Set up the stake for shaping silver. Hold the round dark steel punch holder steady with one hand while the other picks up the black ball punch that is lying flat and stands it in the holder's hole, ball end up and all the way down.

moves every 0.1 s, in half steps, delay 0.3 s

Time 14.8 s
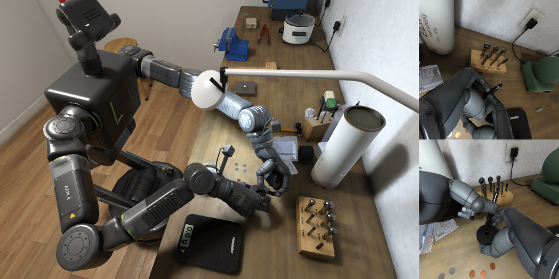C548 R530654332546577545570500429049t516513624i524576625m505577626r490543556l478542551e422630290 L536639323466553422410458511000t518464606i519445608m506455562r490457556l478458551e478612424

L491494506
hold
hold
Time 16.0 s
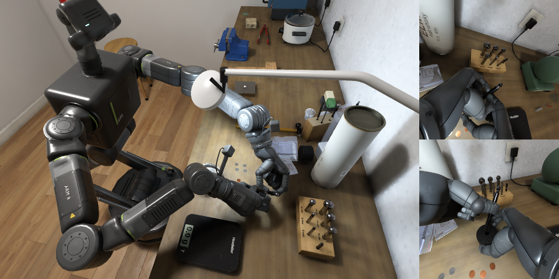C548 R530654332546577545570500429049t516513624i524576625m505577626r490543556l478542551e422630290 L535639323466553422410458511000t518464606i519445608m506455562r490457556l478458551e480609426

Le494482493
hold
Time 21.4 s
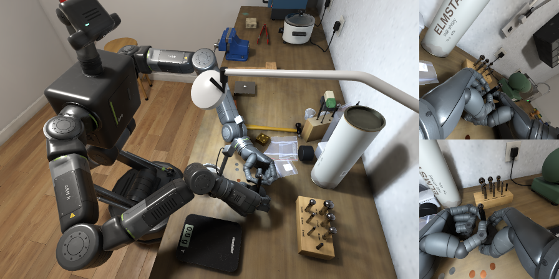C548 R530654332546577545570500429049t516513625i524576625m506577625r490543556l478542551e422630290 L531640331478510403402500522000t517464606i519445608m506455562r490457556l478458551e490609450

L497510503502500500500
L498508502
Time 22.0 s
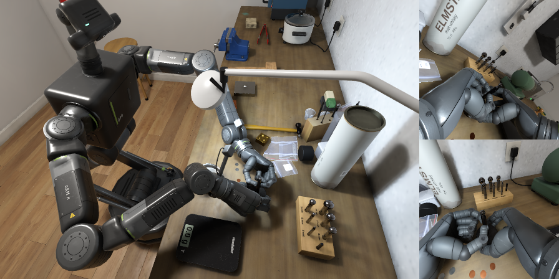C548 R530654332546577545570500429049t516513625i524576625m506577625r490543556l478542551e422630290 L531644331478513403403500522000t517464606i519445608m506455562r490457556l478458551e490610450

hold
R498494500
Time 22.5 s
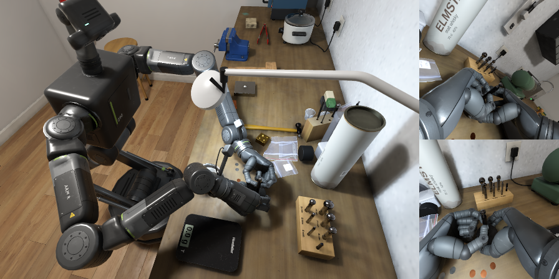C548 R530654332546577545570500429049t516512625i524576625m506577625r490543556l478542551e422630290 L531644331478513403402501522000t518464606i519445608m506455562r490457556l478458551e490611449

Lt500501500i500499500
Lt500502500i500498500
Lt500502500i500497500
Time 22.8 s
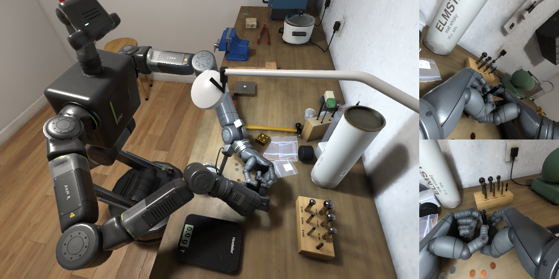C548 R530654332546577545570500429049t516512625i524576625m506577625r490543556l478542551e422630290 L531644331478513403402501522000t518464606i519445608m506455562r490457556l478458551e490611449

Lt500503501i499497500
Lt499508500i498490500m500501504r500502504l500502503
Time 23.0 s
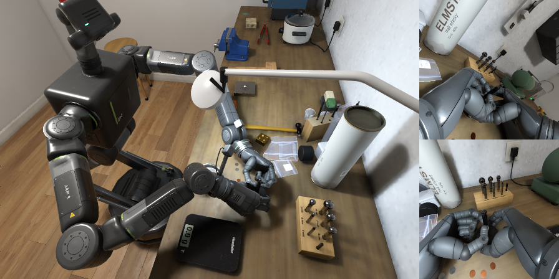C548 R530654332546577545570500429049t516512625i524576625m506577625r490543556l478542551e422630290 L531645331478514403403500522001t518465606i519444608m506455562r490457556l478458551e490611449

Lt499508500i498490500m500501506r500501504
Lt499507500i499492500r500502507l501502506
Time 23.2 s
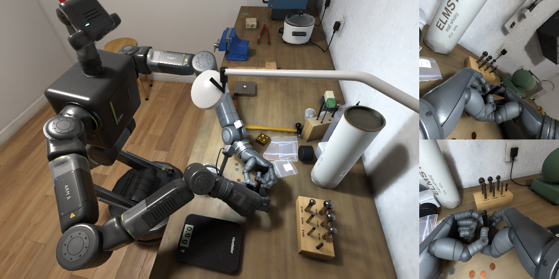C548 R530654332546577545570500429049t516513625i524576625m506577625r490543556l478542551e422630290 L531645331478514403403500522003t518466606i519442608m506455562r490457556l478458551e490611449

Lt500506501m500500506
Lt500505501m500500506r500500504
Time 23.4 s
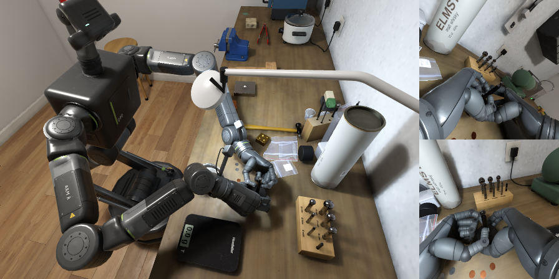C548 R530654332546577545570500429049t515513625i524576625m506577625r490543556l478542551e422630290 L531645331478514403402500522008t517470606i518437608m506455564r490458558l478459552e490611450

Lt500505501m500501505r500500502l500500502
L495496507m500501503r500500502l500500502
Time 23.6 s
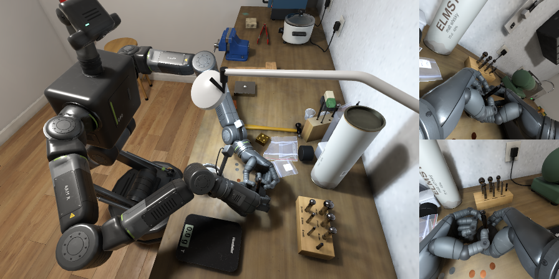C548 R530654332546577545570500429049t515513625i524576625m506577625r490543556l478542551e422630290 L531645331478513403402500522013t517472606i517433608m506456567r490459560l478460554e490611450

L498494519
L500488535504500499500t499503500
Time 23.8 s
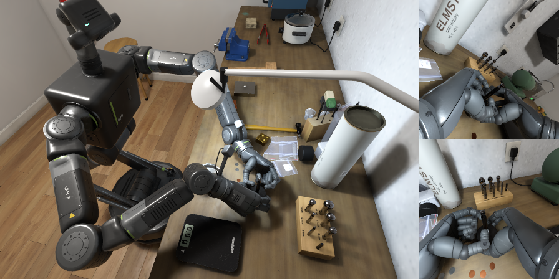C548 R530654332546576545570500429049t515513625i524576625m506577625r490543556l478542551e422630290 L531644331478514403402500522015t518474606i517432608m506456572r490459564l479461557e490611450

L501480553508500498500t499500500r500501501l501500501
L499468568513500495500t500498500
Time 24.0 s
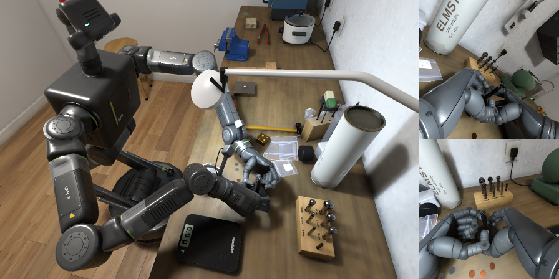C548 R530654332546576545570500429049t515513625i524576625m506577625r490543556l478542551e422630290 L531644332478514403403500522016t518475607i517432608m506457573r490459564l478461558e490611450

L493458579519500494500t500497500r500500501
R496490501 L487450581523500495500
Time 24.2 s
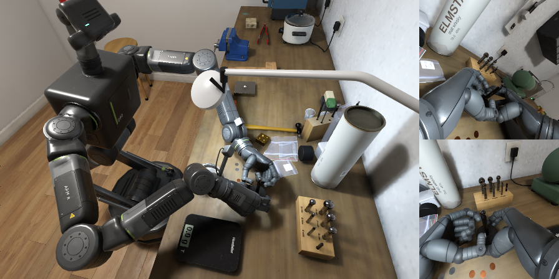C548 R530654332546577545570500429049t515513625i524576625m506577625r490543556l478542551e422630290 L531644336478515404403500522018t517478607i517432608m506457574r490459565l478461559e491607455

R496484501m499485496 L482448574527500494500
R498474500 L482454559525502494500
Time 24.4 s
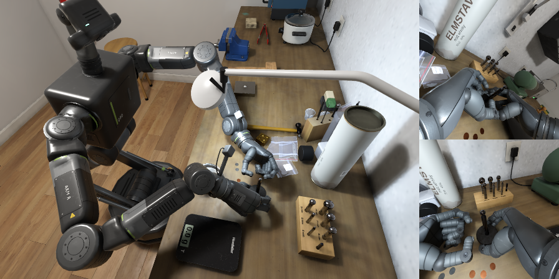C548 R530654332546577545570500429049t515513625i524576625m506577625r490543556l478542551e422630290 L531642341478519404402500522018t517477607i517432608m506457574r490460566l479461559e492603458

R498462500 L485464544520502496500
R498454492500502500500 L490478529514500497500
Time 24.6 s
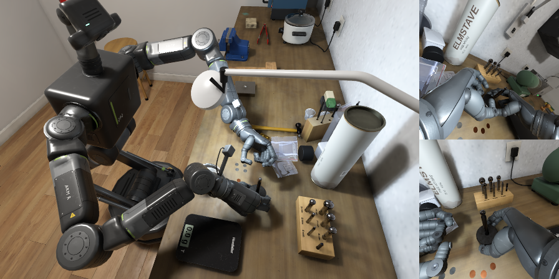C548 R530654332546577545570500429049t515513625i524576625m506577625r490543556l478542551e422630290 L531637349479527406402500522016t517475607i517432608m506457574r490460566l479461559e490592464

R496452482500504500500 L493488516
R495462466500508500500 L495494505
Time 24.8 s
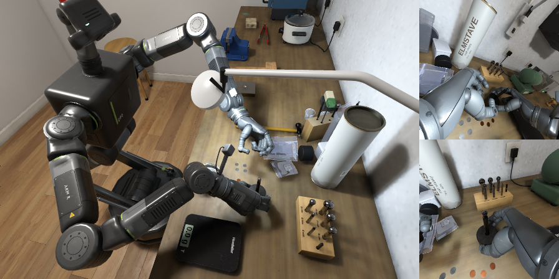C548 R530652332546577545570500429049t515513625i523576625m505577626r490543556l478542551e422628290 L528632356480537409402500522016t517475607i517432608m506457574r490460566l479461559e486578469

R492474455500510498500
R493488448500512500500
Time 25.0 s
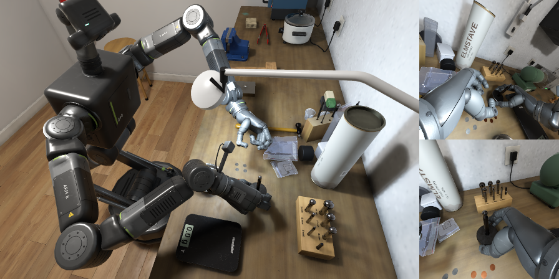C548 R530648331546577545570500428049t515513625i523576625m505577626r490543556l478542551e422627289 L528630359480541411402500522016t517475607i517432608m506457574r490460566l479461559e484574469

R492492446500512500500
R494502452500510500500
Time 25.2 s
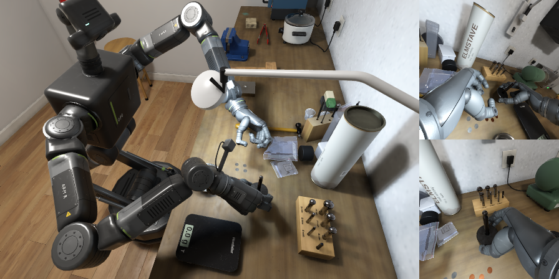C548 R530645328547577544568500427049t515513625i523576625m505577626r490543556l478542551e422626289 L528630359480541411402500522016t517475607i517432608m506457574r490460566l479461559e484574469

R492514457498508500500
R494526473498506500500
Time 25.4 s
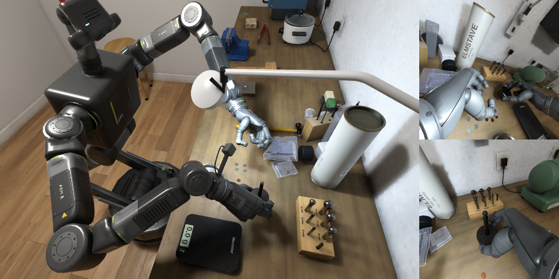C548 R529644321549576542564500423049t515513625i523576625m505577626r490543556l478542551e419625287 L528630359480541411402500522016t517475607i517432608m506457574r490460566l479461559e484574469

R497530484
R497528497
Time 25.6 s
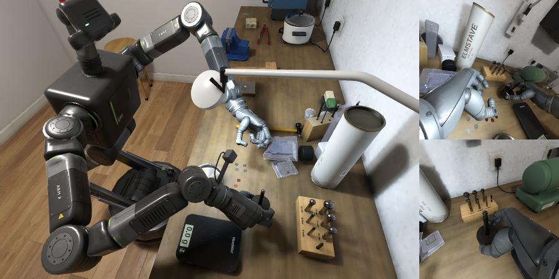C548 R529645316550577540562500421049t515513625i523576625m505577626r490543556l478542551e417625287 L528630359480541411402500522016t517475607i517432608m506457574r490460566l479461559e484574469

R498520500
R497510503
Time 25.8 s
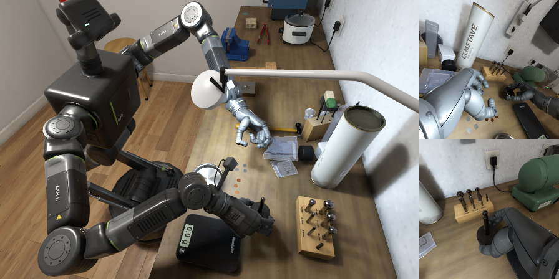C548 R529649313551577538560500420049t515513625i523576625m505577626r490543556l478542551e416627287 L528630359480541411402500522016t517475607i517432608m506457574r490460566l479461559e484574469

R498504502
R498498502
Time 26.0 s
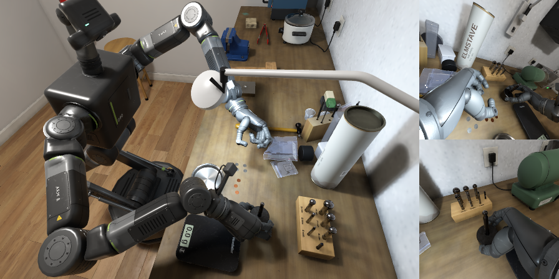C548 R529652313551577538560500420049t515513625i523576625m505577626r490543556l478542551e415628287 L528630359480541411402500522016t517475607i517432608m506457574r490460566l479461559e484574469

hold
R496498501
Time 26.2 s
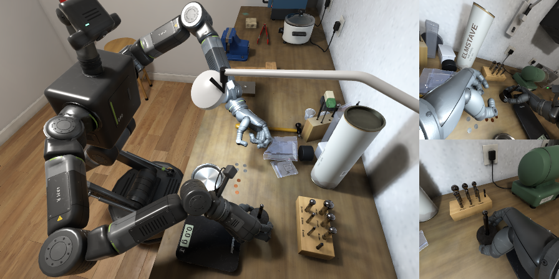C548 R529654313551577538560500420049t515513625i523576625m505577626r490543556l478542551e415628287 L528630359480541411402500522016t517475607i517432608m506457574r490460566l479461559e484574469

hold
hold
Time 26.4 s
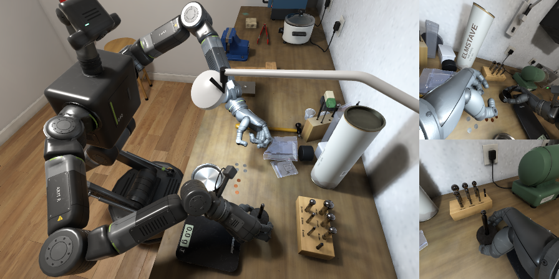C548 R529654313551577538560500420049t515513625i523576625m505577625r490543556l478542551e415628287 L528630359480541411402500522016t517475607i517432608m506457574r490460566l479461559e484574469

hold
hold
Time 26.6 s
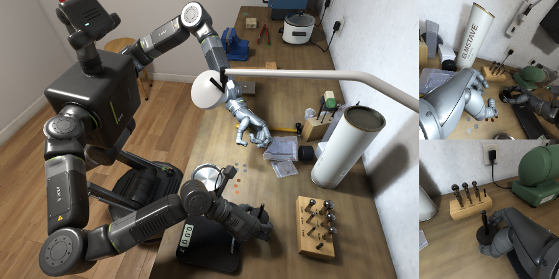C548 R529654313551577538560500420049t516513625i524576625m505577625r490543556l478542551e415628287 L528630359480541411402500522016t517475607i517432608m506457574r490460566l479461559e484574469

hold
L498498500
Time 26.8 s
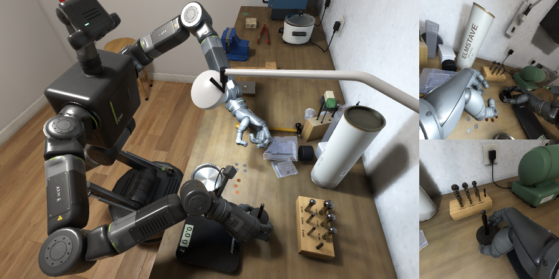C548 R529654313551577538560500420049t516512625i524576625m505577625r490543556l478542551e415628287 L528630359480541411402500522016t517475607i517432608m506457574r490460566l479461559e484574469

hold
hold
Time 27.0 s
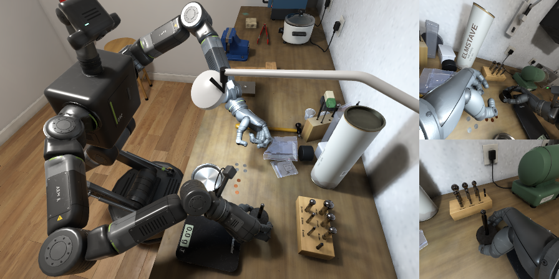C548 R529654313551577538560500420049t516512625i524576625m505577625r490543556l478542551e415628287 L528630359480541411402500522016t517475607i517432608m506457574r490460566l479461559e484574469

Rt502532493
L498498502
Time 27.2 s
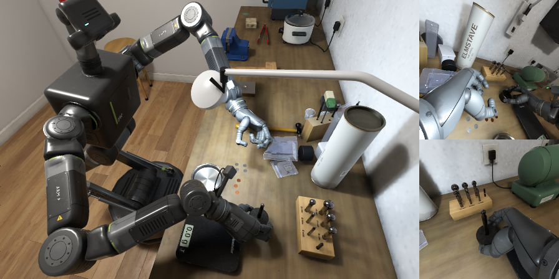C548 R529654313551577538560500420049t516512625i524576625m505577625r490543556l478542551e415628287 L528630359480541411402500522016t517475607i517432608m506457574r490460566l479461559e484574468

R498494502
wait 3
R498498502t501527494i499487497m501488497
Rt500512499i499494499m500495499
Rt500499500i500501500m499500500
Rt500499500m499501500
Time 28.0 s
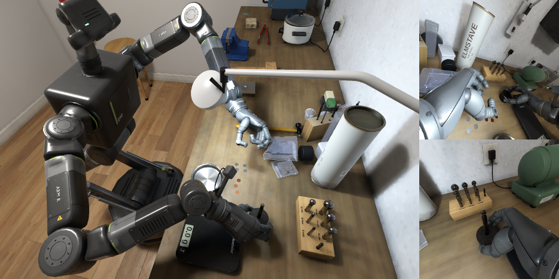C548 R529654313551577538560500420049t515512625i524576625m506577625r490543556l478542551e415628287 L528630359480541411402500522016t517475607i517432608m506457574r490460566l479461559e484574468

Rt500499500i500502500m500502500
Rt500499500i500502500m500502500
Rt500497500i500505500m500505500
Rt500492500i500510500m501509500r500499502l500499501
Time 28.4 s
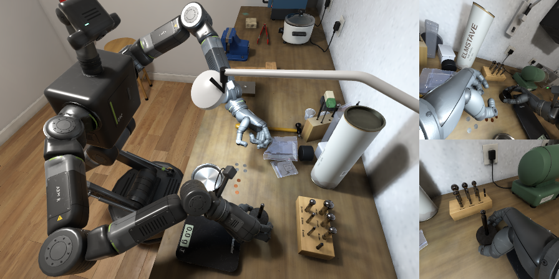C548 R529654313551577538560500420054t516509625i524578625m505579626r490543556l478542551e415628287 L528630359480541411402500522016t517475607i517432608m506457574r490460566l479461559e484574469

Rt500491500i500513500m501512500r500498506l501498505
Rt500494500r500498504l500498504
R498496502r500497504l501498506
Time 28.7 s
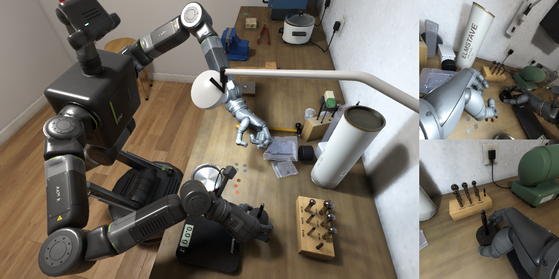C548 R529654313551577538560500420058t516508625i524581625m505581626r490543556l478542551e415628287 L528630359480541411402500522016t517475607i517432608m506457574r490460566l479461559e484575469

Rr500499505
Rl501499504
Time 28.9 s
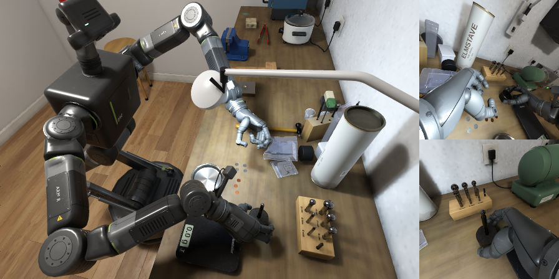C548 R529654313551577538560500420069t516503625i524587626m506587626r490542558l478541552e415628287 L528631359480541411402500522016t517475607i517432608m506457574r490460566l479461559e484575469

R494490499
R489484494r500500502l500500501
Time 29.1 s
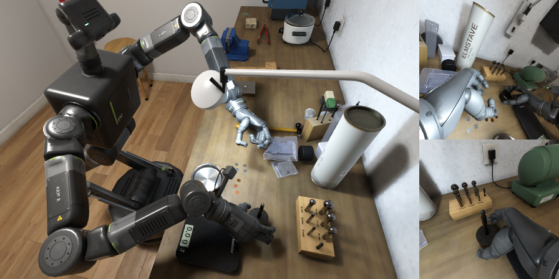C548 R529654313551577538560500420076t515501625i524592625m506592626r490541561l478540555e415628287 L528631359480541411402500522016t517475607i517432608m506457574r490460566l479461559e484575469

R477470489502500498500r500500501
R464458485503500495500
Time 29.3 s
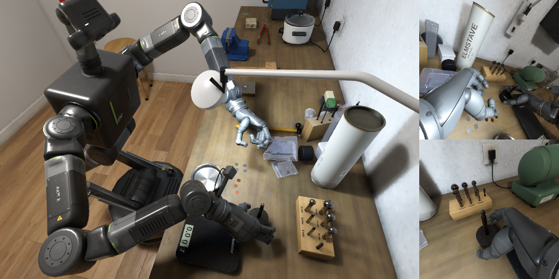C548 R529654313551577538560500420077t515501625i524592625m506592626r490540565l479539559e415628286 L528631359480541411402500522016t517475607i517432608m506457574r490460566l479461559e484575469

R447448483505500493500
R435446484507500492500
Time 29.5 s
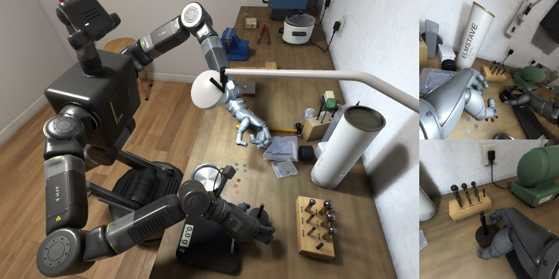C548 R527653312551577538560500420077t515501625i524592625m506592626r490540566l479539559e413627286 L528631359480541411402500522016t517475607i517432608m506457574r490460566l479461559e484575469

R432450488508500490500
R433456494510500488500
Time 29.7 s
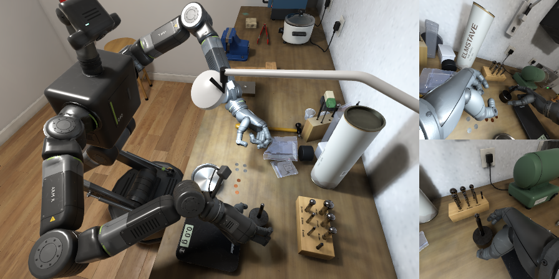C548 R525649310552576539560500420077t515501625i524592625m506592626r490540566l479539559e411626285 L528631359480541411402500522016t517475607i517432608m506457574r490460566l479461559e484574469

R444466498510500488500
R457476499508500490500
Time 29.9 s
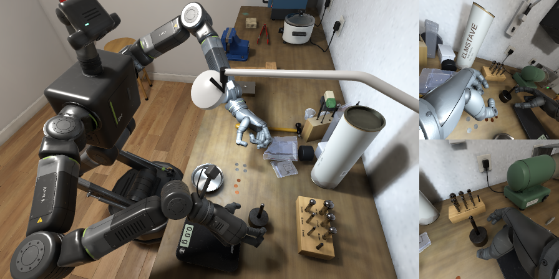C548 R517643308555573541560500420077t515501625i524592625m506592626r490540566l479539559e400622281 L528630359480541411402500522016t517475607i517432608m506457574r490460566l479461559e484575469

R474486502
hold
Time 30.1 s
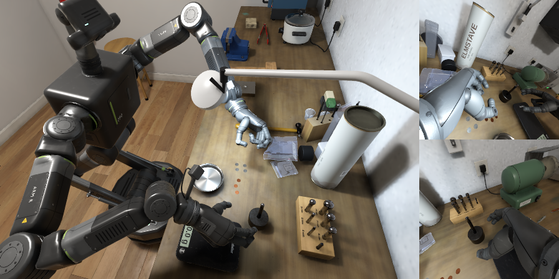C548 R510639307559569543560500420077t515501625i524592625m506592626r490540566l479539559e392619280 L528630359480541411402500522016t517475607i517432608m506457574r490460566l479461559e484575469

hold
hold
